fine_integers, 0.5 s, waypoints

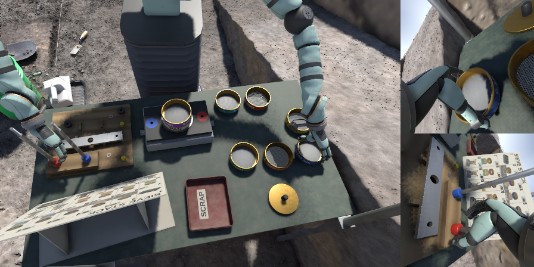R 557 -354 796, 28 -22 -93, 60 80 0, 55, tips 13 6 104, 17 74 105, 4 73 105. L 540 562 745, 0 0 -100, -78 -62 0, 81, tips 14 18 99, 18 -97 100, 4 -95 102. Base. Camera 900 89 1587, -46 6 -89, 4 100 4
55683,-35360,79613,8793,26502,-1661,5523,1252,551,10447,1749,7357,10501,358,7310,10520,54002,56233,74484,-28283,13673,41,8060,1385,1833,9851,1770,-9651,10043,353,-9512,10204,0,0,0

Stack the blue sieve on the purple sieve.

55686,-35345,79617,8795,26501,-1658,5518,1258,520,10447,1746,7378,10500,360,7256,10524,53450,53792,79937,-27635,14946,70,8060,1209,1114,10147,1782,-8150,10592,350,-9045,10333,0,13,1
